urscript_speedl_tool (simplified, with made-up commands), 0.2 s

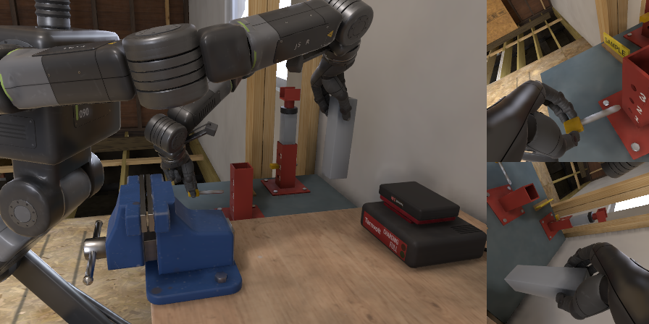R 200 160 791, 47 87 14, -37 4 93, 36, tips 15 31 124, 21 82 125, 4 81 125, -12 79 122, -27 78 109. L -128 403 956, 26 96 7, 25 1 -97, 17, tips 14 -30 124, 24 -61 125, 6 -62 125, -10 -43 56, -22 -42 51. Base. Camera 501, 1 32 95, 100 -2 0

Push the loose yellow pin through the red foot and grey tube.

right: speedl(in_tool([-0.001, 0.001, 0.001, 0.00, 0.00, 0.00]), a=5)
right: rq_move(200)
right: set_thumb([0.000, 0.000, 0.000])
right: set_index([0.000, 0.000, 0.000])
right: set_middle([0.000, 0.000, 0.000])
right: set_ring([0.000, 0.000, 0.000])
right: set_little([0.000, 0.000, 0.000])
left: speedl(in_tool([0.036, 0.000, 0.041, 0.00, 0.00, 0.00]), a=5)
left: rq_move(250)
left: set_thumb([0.000, 0.000, 0.000])
left: set_index([0.000, 0.000, 0.000])
left: set_middle([0.000, 0.000, 0.000])
left: set_ring([0.000, 0.000, 0.000])
left: set_little([0.000, 0.000, 0.000])
set_base([0.000, 0.000, 0.00])
